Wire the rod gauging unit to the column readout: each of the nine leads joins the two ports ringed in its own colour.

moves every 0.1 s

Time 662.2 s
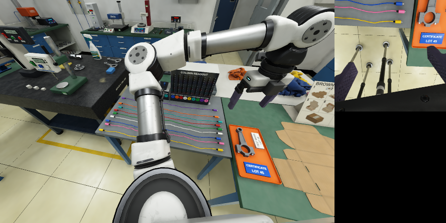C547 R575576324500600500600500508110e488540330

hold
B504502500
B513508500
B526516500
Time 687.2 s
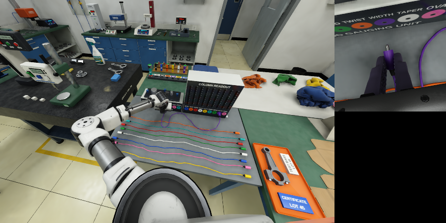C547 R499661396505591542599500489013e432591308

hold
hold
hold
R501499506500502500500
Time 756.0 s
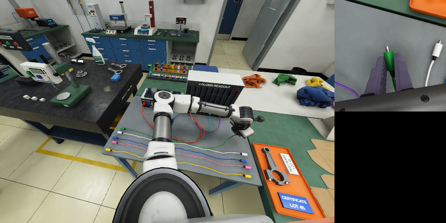C547 R613651340541590513531500405013e499588341

R483499526500481500500e489496500
R482499526501482500500e490495499
R482499526501482501500e491496499
R482499526500481501500e492498499
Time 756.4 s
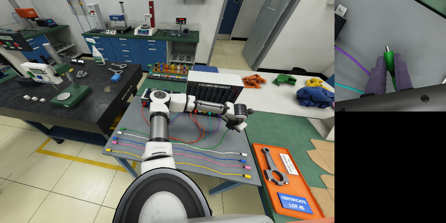C547 R605651353534591525559500419013e494587341

R482500526500481500500e492499500
R482499526500482500500e492499499
R481499526500482500500e493500499
R481498525500481500500e495498499
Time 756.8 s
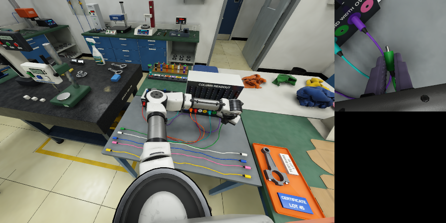C547 R598650363527591532576500435013e491586340

R482502525500481500500e498499500
R485504527501482500500e500502500
R488510527501483501500e503506500
R493516524500484500500e508510500
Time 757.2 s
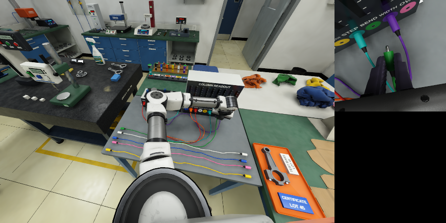C547 R591653375516591539592500461013e491587340

R497521521500487500500e511512500
R499519516500491500500e510510500
R501513510500494500500
R501506505
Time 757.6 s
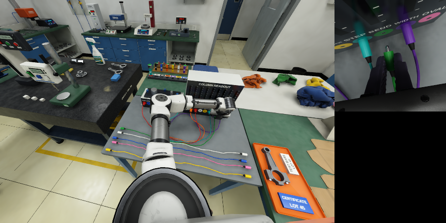C547 R590659381512591540596500473013e495591340

R500502501
hold
hold
R502501506500496500500
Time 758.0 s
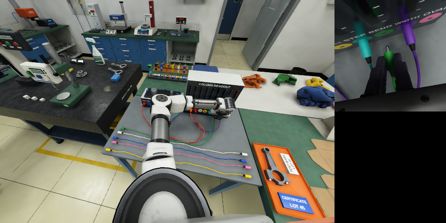C547 R590660381511591541597500474013e496592340

R504501511499492500500
R505501512499493500500
R503500512
R503499514
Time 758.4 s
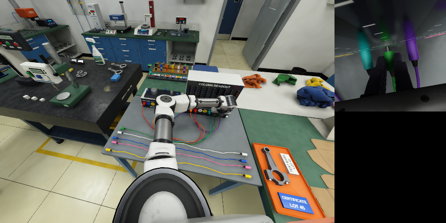C547 R592661387508591540598500481013e500593340

R503499515
R502499514
hold
R500499504e500496501
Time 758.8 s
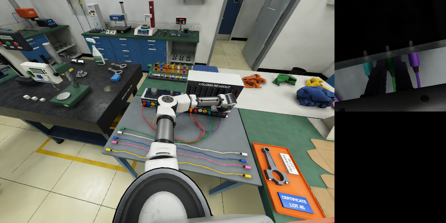C547 R593661389507592539598500481013e502593341

R500499499
R499499499
R499499499
hold
hold
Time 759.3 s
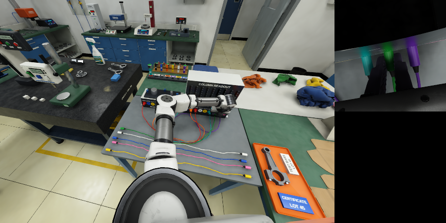C547 R592661388508591541598500481013e501592340

R499499499500500501511
hold
R499499499500500500500
R500499499
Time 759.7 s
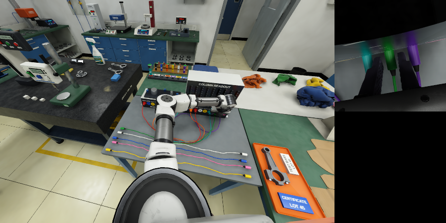C547 R592660388508591541598500481024e501592340

hold
hold
hold
hold
R498492494500498500500
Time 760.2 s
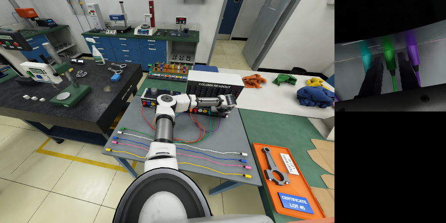C547 R592660388508591541598500481024e501592340

R496483488500495500500
R488473481500492500500e488485501
R478469477500489500500e483482501
R464476481500487500500e472486499
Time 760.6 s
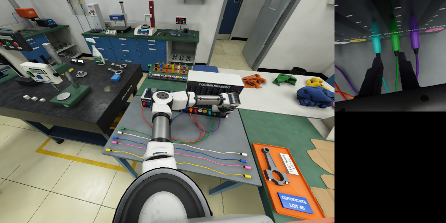C547 R587650381503591542600500492024e496587341

R452488487500487500500e462493496
R445496492500488500500e457497493
R444500493499488500500e456498490
R444502494499488501500e456500488
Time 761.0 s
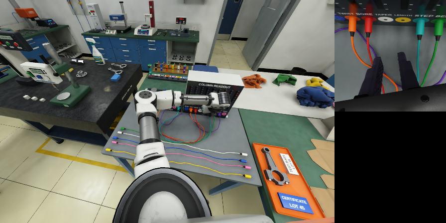C547 R565647376496591542599499510024e478585338

R444502494500488501500e458500486
R444501494500489500500e458499483
R444500494500489500500e457498480
R444501494500489500500e460499478
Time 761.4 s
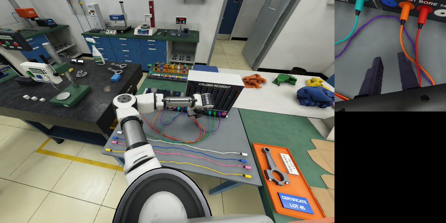C547 R544647374490591541597500525024e459584330

R445502494500489501500e460497476
R445502494499488501500e463498474
R445501494499488500500e464499472
R445500493500489500500e465497469
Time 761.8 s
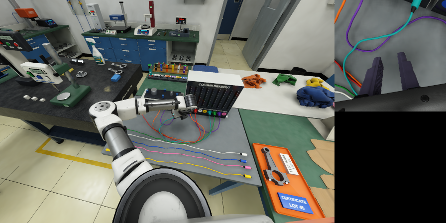C547 R517648372482591538590500543024e443584319

R445501493500489501500e467497468
R445500494500489501500e470496467
R445501494500488500500e471499465
R444501494500488500500e473496464
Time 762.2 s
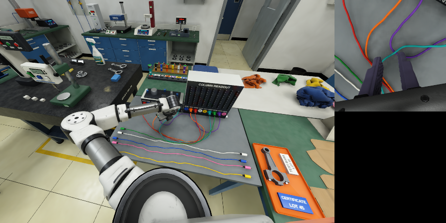C547 R494648369476591534582500558024e429583305

R445501493500489500500e477497464
R445501493500489501500e479496465
R445501493500489501500e482497466
R445501494500489500500e484498466
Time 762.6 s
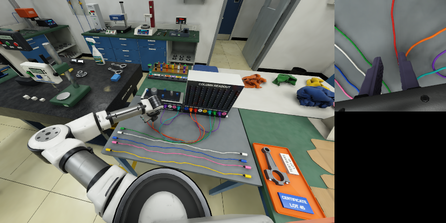C547 R470648366470591530571500570024e420581289

R445500494500488500500e487498468
R445501493500488500500e489499470
R446502494500489500500e491499472
R447509496500488501500e493502479
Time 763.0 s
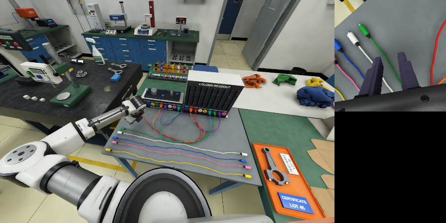C547 R449649364467591525560500580024e415581276

R451517497500486501500
R462524501500487500500
R474527503500488500500
R485523503500491501500e502511506
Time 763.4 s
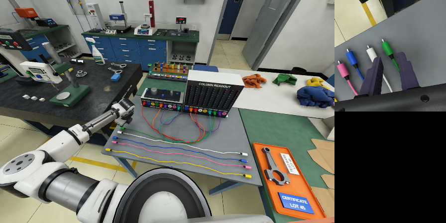C547 R429658364462591517541500591024e414586273

R491516502500495501500
R496508502500498500500
R499502500500499500500
hold
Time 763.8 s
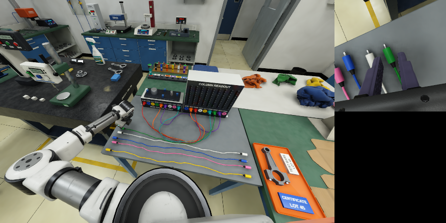C547 R427663365461591515537500593024e415588274

R500500500
hold
R500502500500498500500
R499503500500495500500
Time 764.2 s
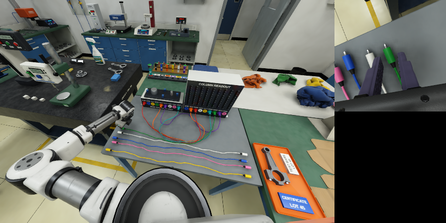C547 R427663365460591514535500594024e415588275

R497506500500490500500
R496508500500488500500
R497512500500489500500
R497515501500492500500e503508506
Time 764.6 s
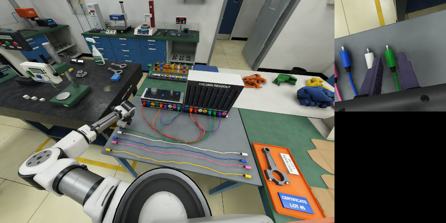C547 R425666365459591509521500598024e416592278

R498515500500495500500e503506506
R499511500
R500506500
hold
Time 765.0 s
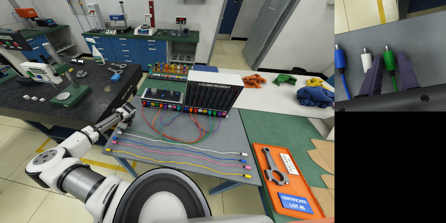C547 R425671365458591507517500599024e417595279

hold
R500500500500501500476
hold
R500500500500500500500
hold
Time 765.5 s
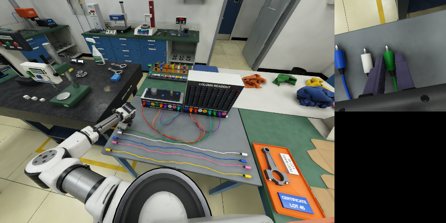C547 R425671365458591507517500599014e417594279

hold
hold
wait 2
R502491502500503500500
R506479505500507500500
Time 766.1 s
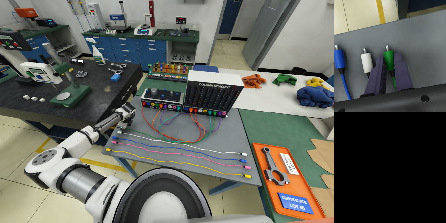C547 R425670365458591508519500598013e417594279

R511465509500512500500e497479499
R515457511500516500500e497473499
R520463514500519500500e499477502
R523475515500520500500e501484505
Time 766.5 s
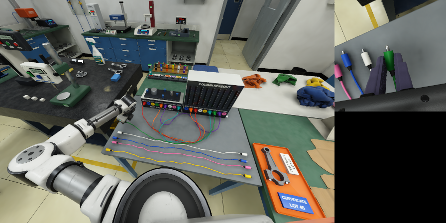C547 R431654370461590517540500592013e416585279

R526488516500520500500
R529495517500519499500
R529498517500519499500
R530499517500520500500e504498511
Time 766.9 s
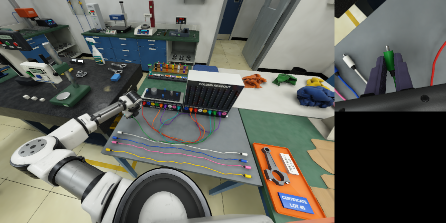C547 R443650376468591527565500576013e417582283

R530500517500520500500e505496513
R530499517500520500500
R529499516500519500500
R530499516500519500500
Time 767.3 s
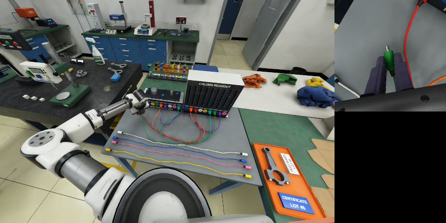C547 R456650384477591536584500554013e419581288

R530499516500520500500
R530499516500520499500e507499513
R529499516500520499500e507497514
R530500516500519500500
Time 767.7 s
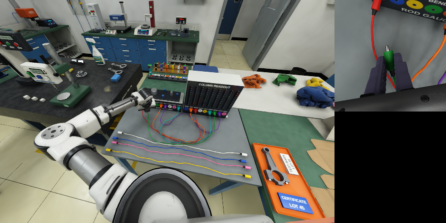C547 R469650390489591540596500527013e422582294

R529504517500519500500
R525508519500519500500
R519516520501518500500
R514521520501515499500e511512515
